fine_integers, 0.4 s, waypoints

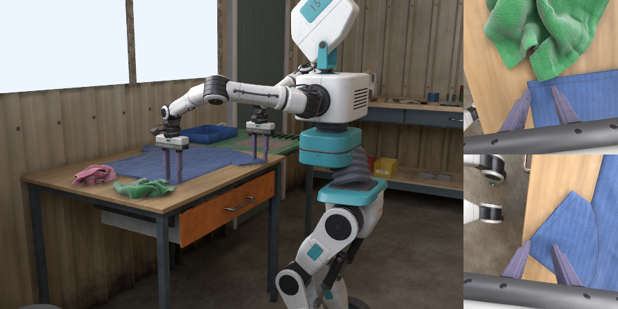R 435 -150 824, 0 0 -100, 100 0 0, 46. L 557 345 825, 0 0 -100, 100 1 0, 46. Base. Camera -550 1701 1303, 51 -83 -22, -85 -52 0
43496,-15024,82420,22163,22239,27,4605,55713,34461,82493,22148,22275,-10,4569,0,0,0

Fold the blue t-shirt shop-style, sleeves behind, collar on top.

43498,-15028,81567,22154,22236,50,4605,55729,34514,81590,22126,22242,-11,4569,8,-1,0
